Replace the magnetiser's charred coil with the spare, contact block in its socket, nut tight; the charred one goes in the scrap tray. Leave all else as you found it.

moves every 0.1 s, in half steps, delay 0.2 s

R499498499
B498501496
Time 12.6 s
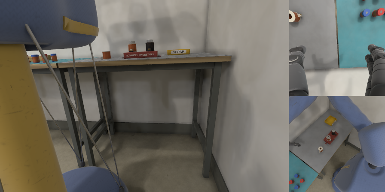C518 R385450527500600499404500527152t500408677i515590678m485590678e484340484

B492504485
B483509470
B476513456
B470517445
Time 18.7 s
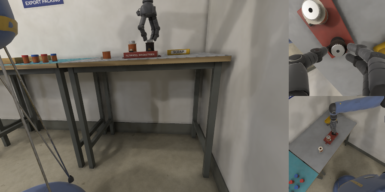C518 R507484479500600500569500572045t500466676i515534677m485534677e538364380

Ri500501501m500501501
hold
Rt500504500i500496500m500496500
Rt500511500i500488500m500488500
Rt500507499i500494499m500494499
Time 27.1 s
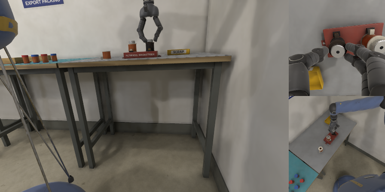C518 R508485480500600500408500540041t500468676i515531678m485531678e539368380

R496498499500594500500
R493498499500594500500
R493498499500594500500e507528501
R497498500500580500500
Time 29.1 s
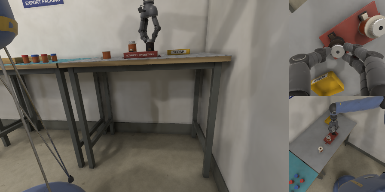C518 R508485480500600500422500563028t500474676i515525678m485524677e540369380

R497496500500402500500
R496496502500402500500e483472506
R499496501500402500500
R497496500500402497500
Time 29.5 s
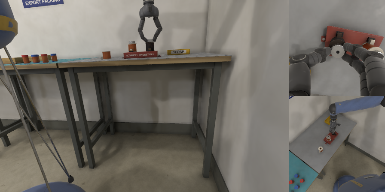C518 R508485480500600500400500493028t500475676i515525678m485524678e536362381

R497496500500402497500e479470511
R496496502500402500500
R496496502500402500500e476468511
R497496500500402500500
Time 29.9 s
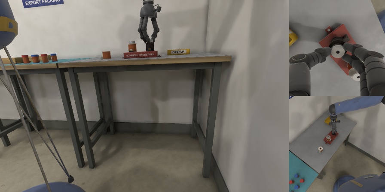C518 R507485480500600500432500427028t500475676i515525678m485524678e532355382

R497496500500400497500
R497496500500398497500e471468511
R496496499500398500500
R496496499500398500500e471468511
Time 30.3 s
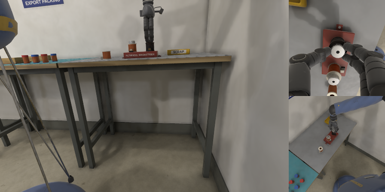C518 R507485481500600500500500400027t500475676i515525678m485524678e527347384

R497496500500398500500
R496496499500398500500
R496496499501398499500e464468513
R499496499501398499500
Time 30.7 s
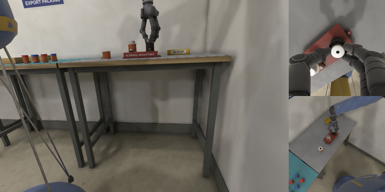C518 R507485480500600499570500429027t500474676i515525678m485524678e519339386

R497496497500398500500
R499496499500398500500
R499496499500402500500e457474520
R499496499499408499500
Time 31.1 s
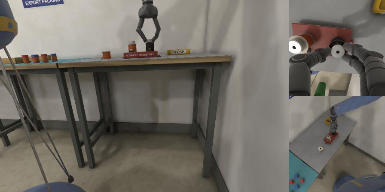C518 R507485480500600500600500499027t500474676i515525678m485524678e511331388

R497496500499438499500e481492512
R497496500500476500500
hold
hold
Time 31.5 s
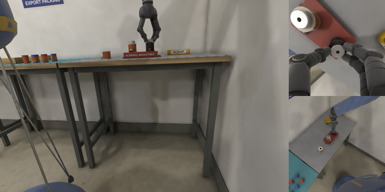C518 R507485479500600499585500552027t500474676i515525678m485524678e503326392

R497496500501510499500t500507498i500494499m500496499e520516496
R497496500501524499500t500501500i500499500m500499500
R497496500500554500500t500499500i500501500m500501500
R496498502500586500500t500498500i500503500m500502500
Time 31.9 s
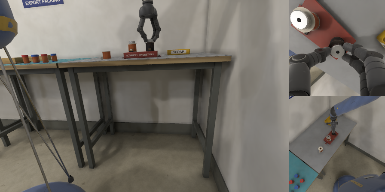C518 R507485479501600500588500548028t500474676i515525678m485524678e505327391

R496500502501600501500t500497500i500504500m500503500
R497498503501602501500t500496500i500504500m500503500
R499498501500602500500m500504500
R497498503500602500500e532540497
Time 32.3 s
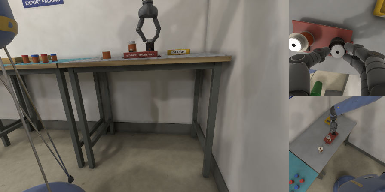C518 R507485480500600500599500486035t500471676i515528678m485527678e513333388

R497498503500600500500t500499500
R497496500500602500500i500501500
R500498500500602500500
R501498501500600500500e528540496
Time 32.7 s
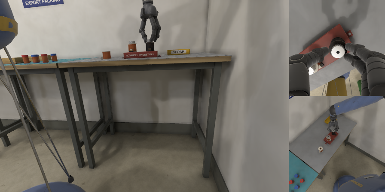C518 R507485480500600500561500420040t500468676i515530678m485531678e521341385

R500498500500602500500
R497498500500602500500
R497498500500600500500e521536498
R499498499500598500500
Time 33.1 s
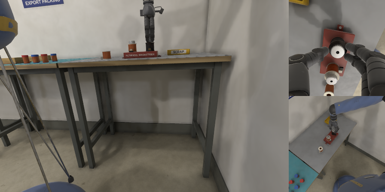C518 R507485480500600500487500401040t500468676i515531678m485531678e528349383

R499496499501596499500
R499498499500596500500
R499498499500596500500e517536499
R499500499500598500500
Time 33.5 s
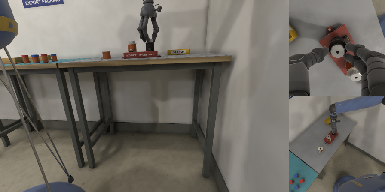C518 R508485480500600500423500436040t500468676i515531678m485531678e533356382

R497498497500598500500e514532500
R497498497500596500500
R497496497500596500500
R496498499500598500500e513532498
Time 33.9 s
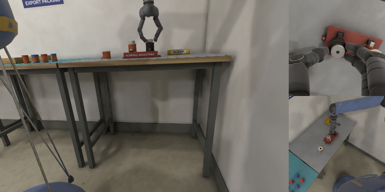C518 R508485480500600500400500505040t500468676i515531678m485531678e537363381

R496498499500596500500
R496496499500596500500
R496498499500596500500e511534500
R496498499500598500500
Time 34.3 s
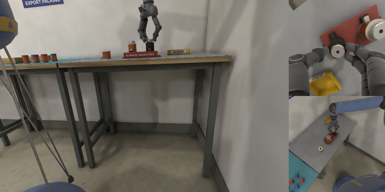C518 R508485480500600500429500571040t500468676i515531678m485531678e540370380

R493498499500598500500e507526501
R494498500501590499500
R497496500501554499500
R497498500500518500500
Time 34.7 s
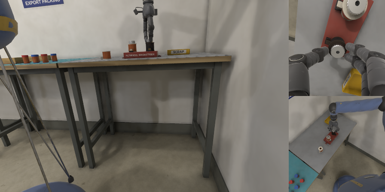C518 R507485479500600500496500600040t500468676i515531678m485531678e542376380

hold
R496498499500500500500
hold
Rt500504500i500495500m500495500
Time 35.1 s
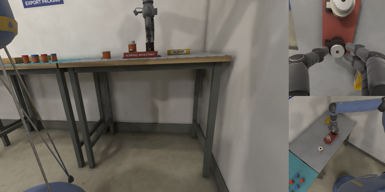C518 R507485480500600500512500599040t500468676i515531678m485531678e542378380

R497498500500498500500t500505500m500494500e496490502
Rt500505500i500495500m500494500e494482500
R497496500500494500500t500505500i500495500m500494500
R499496499500482500500t500501500i500499500m500499500
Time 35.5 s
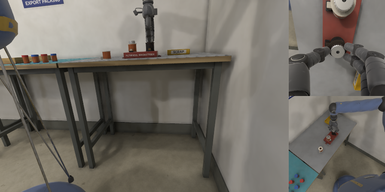C518 R507485479500600500511500599032t500472676i515527678m485526678e542376380

R500496500500450500500t500504499i500497499m500496499
R500496500500420500500t500507497i500494497m500493497e493480502
R497496500500404500500t500510496i500491497m500491497
R499496501499402499500t500511496i500491497
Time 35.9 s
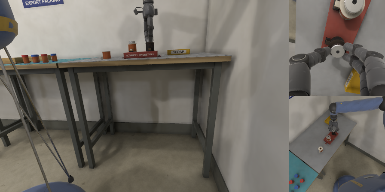C518 R507485479500600500484500599030t500473677i515526678m485525679e541374379

R499496501499402499500i500490497m500491497e486476509
R499496501500402500500
R499494501500402500500i500491498e487474505
R499494501500402500500
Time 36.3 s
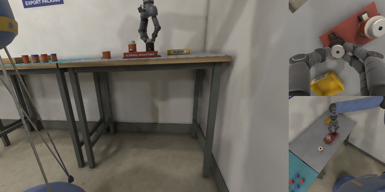C518 R508485480500600500416500555028t500474676i515525678m485524678e538366380

R497496500501402499500e483470506
R496496502501402499500
R496494502499404499500
R497494503499402499500e479470511
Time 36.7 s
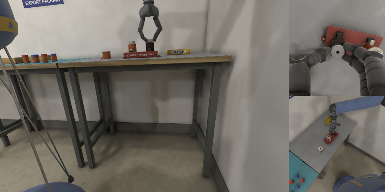C518 R508485480500600500400500492028t500474676i515525678m485524678e536361381

R497496500500402500500
R496494502501400499500
R496496502501398499500e475466509
R496496502500398500500
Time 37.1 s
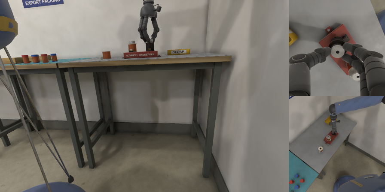C518 R507485480500600500432500427028t500474676i515525678m485524678e532354382

R496496502499398499500
R497496500501398499500e471466511
R496496499500398500500
R496494499500398500500
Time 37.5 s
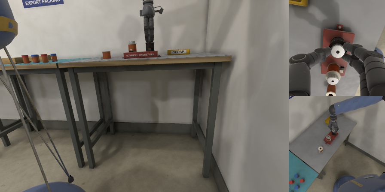C518 R507485481500600499503499400028t500475676i515525678m485524678e526346384

R496494499500398500500
R496496499500398500500
R496496499501396499500e461468516
R496496499501398499500
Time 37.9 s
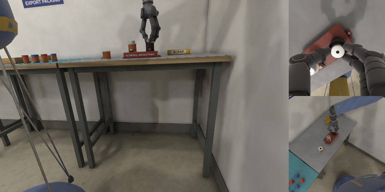C518 R507485480500600500572500431028t500474676i515525678m485524678e519338386

R497494497500398500500
R499496499500398500500
R499496499499402499500
R499494499499410499500
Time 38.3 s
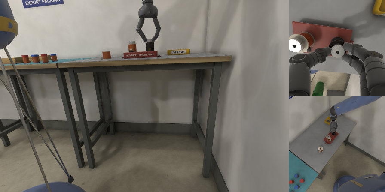C518 R507485480500600500600500502028t500474676i515525678m485524678e510330389

R497496500500442500500
hold
hold
R497496500
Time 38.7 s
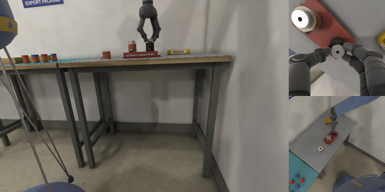C518 R507485479500600500585500553028t500474676i515525678m485524678e503325391

Rt500509497i500493497m500493498
R497496500500502500500t500503499i500497499m500497499e516514501
R497496500500506500500t500499500i500501500m500501500e524520498
R497496500500524500500t500498500i500502500m500502500e525520496
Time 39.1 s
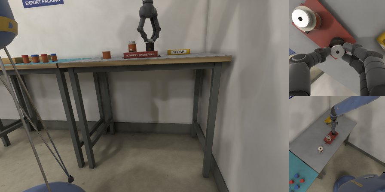C518 R507485479500600500585500553028t500474676i515525678m485524678e503325391

R496496502500544500500t500497500i500503500m500503500
R496498502500570500500t500496500i500504500m500504500
R496498502500592500500t500496500i500504500m500505500
R499498501500602500500i500503500
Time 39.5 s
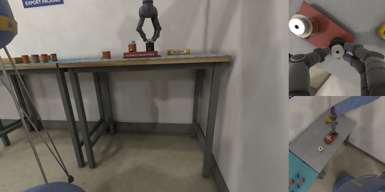C518 R507485480500600500595500530034t500471676i515527678m485527678e508328389

R499498501500602500500m500502500
R499498501500602500500e535540495
R499498501500602500500
R499498501500604500500
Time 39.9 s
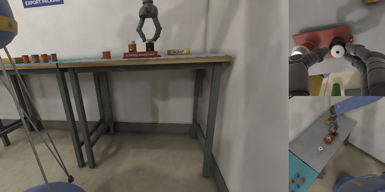C518 R507485480500600500590500455041t500468676i515531678m485531678e517336386

R499498501500604500500e531542496
R500498500500602500500
R499498501500604500500
R500498500500602500500e527542498
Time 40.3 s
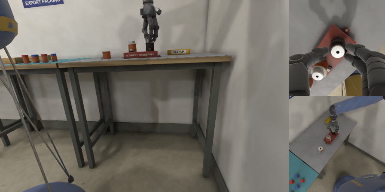C518 R507485480500600500522500403041t500468676i515531678m485531678e526346384

R499498499500600500500
R497498500500598500500
R499498499500598500500e520538499
R499498499500598500500
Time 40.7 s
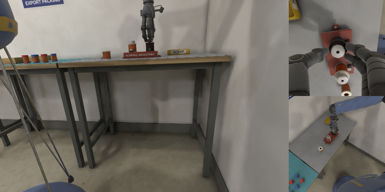C518 R508485480500600500456500410041t500468676i515531678m485531678e531352382

R499498499500598500500
R499498499500598500500e516536501
R497498497500598500500
R496498499500598500500e514534500
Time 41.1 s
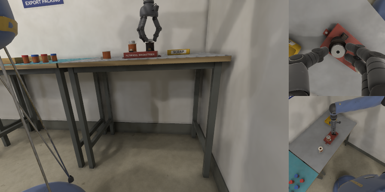C518 R508485480500600500407500464041t500468676i515531678m485531678e535360381

R497498497500598500500
R497496497500598500500e511532500
R497498497500598500500
R496498499500598500500e510532501
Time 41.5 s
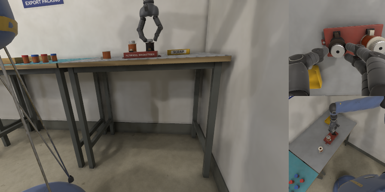C518 R508485480500600500407500537041t500468676i515531678m485531678e539366380

R494498500500596500500
R494498500500594500500
R494498497500594500500e507526501
R494498497500590500500
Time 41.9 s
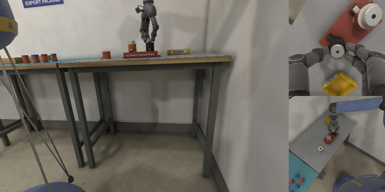C518 R508485480500600500457500590041t500468676i515531678m485531678e541373380

R497496500500556500500
R497498500500520500500
R497498500500504500500
R497498500
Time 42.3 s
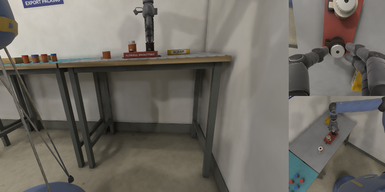C518 R507485480500600500508500600041t500468676i515531678m485531678e542377380

Rt500502500i500496500m500496500
Rt500509500i500495500m500495500e497494503
R497498500500496500500t500504500i500495500m500495500e494484503
R497496500501492499500t500504500i500495500m500495500e493478502
R497496500501486499500t500499500i500495500m500495500e493480502
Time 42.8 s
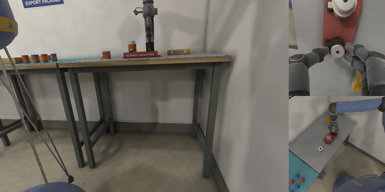C518 R507485479500600500508500600035t500471676i515528678m485528678e542377380

R497496500500456500500t500504499i500497499m500498499e492480503
R499498499500422500500t500509497i500495498m500496498
R500496500500406500500t500513496i500492497m500493497e489474503
R500496500499404499500t500511497
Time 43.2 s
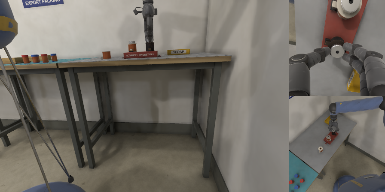C518 R507485480500600500491500600030t500473676i515525679m485525678e540371380

R499496501499402499500t500511497i500491497m500492498
R497496503500402500500e486474506
R499496501500404500500
R499496501500410500500
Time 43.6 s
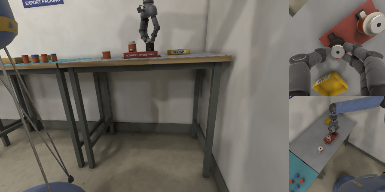C518 R508485480500600500427500568028t500475676i515525678m485524678e538365380

R497496503500414500500
R497496503499412499500
R496496502500406497500
R496496502501402499500
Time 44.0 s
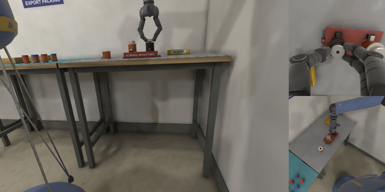C518 R508485480500600500400500506027t500475676i515525678m485524678e535359381

R496496502500400500500
R496496502500400500500
R496496502500398500500e475466509
R496496502499398499500
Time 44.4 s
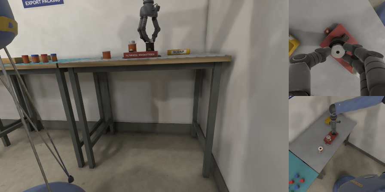C518 R508485480500600500422500437027t500475676i515525678m485524678e531354382

R494496500499398499500
R494496500500398500500
R496496499500398500500e472468509
R496496499501400499500
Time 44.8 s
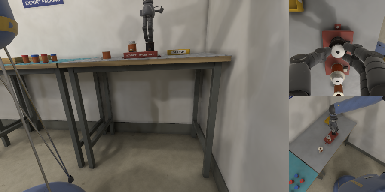C518 R507485481500600499489499401027t500475676i515525678m485525678e525346384

R496496499501400499500
R496496499500398500500e464468513
R496496499499398499500
R496496499499398499500
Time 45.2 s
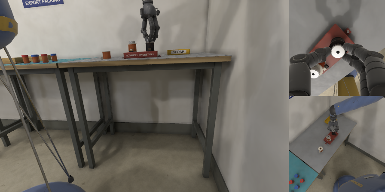C518 R507485480500600500561500421027t500475676i515525678m485525678e519338386

R497496497500396500500
R499496499500394500500
R499496499500400500500e458474518
R499496499500406500500e471482514
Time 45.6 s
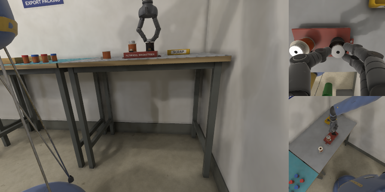C518 R507485480500600500599500487027t500475676i515525678m485525678e510330389

R499496499501436499500
R499496499501474499500e503506503
R497496500500494500500
hold
